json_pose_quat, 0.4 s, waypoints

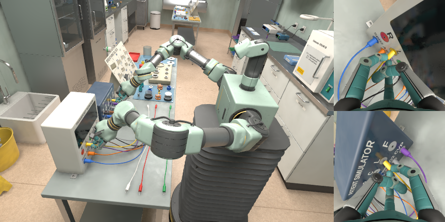R 659 -185 968, 68 2 -74, -74 -2 -68, 17, tips 0 28 103, 8 7 145, -8 7 146. L 668 183 972, 66 0 -75, 75 0 66, 19, tips 0 -29 103, 8 -8 146, -9 -8 146. Base. Camera 357 798 1614, 0 -82 -58, -100 -6 7
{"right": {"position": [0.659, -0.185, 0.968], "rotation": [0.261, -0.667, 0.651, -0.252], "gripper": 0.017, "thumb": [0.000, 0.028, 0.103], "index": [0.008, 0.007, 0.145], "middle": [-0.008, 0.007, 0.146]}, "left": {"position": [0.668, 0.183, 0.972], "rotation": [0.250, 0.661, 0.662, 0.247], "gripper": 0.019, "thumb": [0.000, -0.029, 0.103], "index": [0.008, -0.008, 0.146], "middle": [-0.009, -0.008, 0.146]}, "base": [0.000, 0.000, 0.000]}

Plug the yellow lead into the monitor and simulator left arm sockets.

{"right": {"position": [0.668, -0.186, 0.969], "rotation": [0.264, -0.665, 0.650, -0.256], "gripper": 0.003, "thumb": [0.000, 0.029, 0.102], "index": [-0.005, -0.001, 0.137], "middle": [0.005, -0.001, 0.137]}, "left": {"position": [0.673, 0.183, 0.972], "rotation": [0.252, 0.664, 0.659, 0.249], "gripper": 0.006, "index": [-0.004, -0.001, 0.139], "middle": [0.003, -0.001, 0.139]}}
